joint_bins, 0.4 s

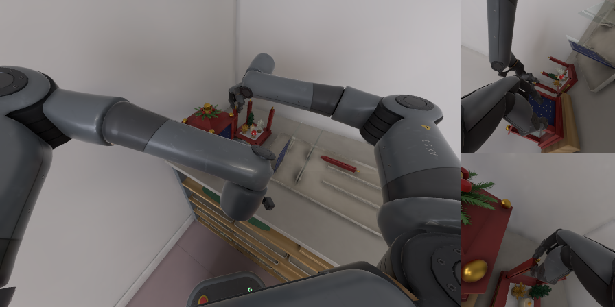R joints 79 58 -71 89 70 -54 30, 726 -155 162, 9 -6 -99, 92 40 6, 2, tips 16 34 123, 25 60 124, 6 45 63, -14 43 56. L joints 103 30 -86 123 -149 97 -98, 457 -85 146, 61 21 -76, -74 48 -46, 17, tips 17 -23 124, 25 -69 125, 6 -44 75, -13 -40 67. Torso joints 541. Base. Camera 129 -15 516, 68 -13 -72, -18 -98 0

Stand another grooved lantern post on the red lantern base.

128 128 128 128 130 127 127 0 128 128 128 128 128 128 128 128 128 128 128 128 128 128 128 128 128 128 128 44 128 128 128 128 128 128 128 128 128 128 128 128 128 128 128 128
